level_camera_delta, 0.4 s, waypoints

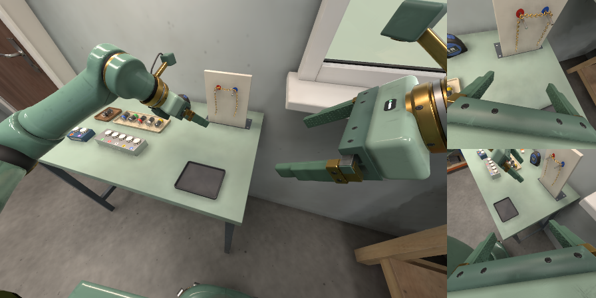R 125 171 171, -49 73 48, 59 -13 80, 110. L -96 266 390, 47 75 46, 70 1 -72, 110. Camera 1238, 0 74 68, 100 0 0

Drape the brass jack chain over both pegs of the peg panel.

R500500500500500500500 L459486504499504500500
